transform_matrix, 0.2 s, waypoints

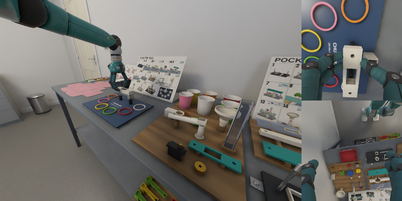R 285 -332 370, 0 0 -100, 0 100 0, 126, tips 0 -75 146, 12 74 147, -12 74 147. L 447 610 94, 0 -3 -100, 99 13 -1, 28, tips 0 24 145, 12 -22 146, -12 -22 147. Base. Head 46 24. Camera 172 66 270, 64 66 -41, 72 -70 0
right matrix: -1.000 -0.001 -0.001 0.285 -0.001 1.000 -0.004 -0.332 0.001 -0.004 -1.000 0.370; gripper: 0.126; thumb: 0.000 -0.075 0.146; index: 0.012 0.074 0.147; middle: -0.012 0.074 0.147
left matrix: -0.128 0.992 -0.003 0.447 0.991 0.128 -0.029 0.610 -0.029 -0.006 -1.000 0.094; gripper: 0.028; thumb: 0.000 0.024 0.145; index: 0.012 -0.022 0.146; middle: -0.012 -0.022 0.147
base: 0.000 0.000 0.000
head: 0.800 0.419

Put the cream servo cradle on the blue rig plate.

left matrix: -0.128 0.992 -0.003 0.447 0.991 0.128 -0.028 0.610 -0.028 -0.006 -1.000 0.089; gripper: 0.014; thumb: 0.000 0.005 0.138; index: 0.012 -0.008 0.142; middle: -0.012 -0.006 0.142
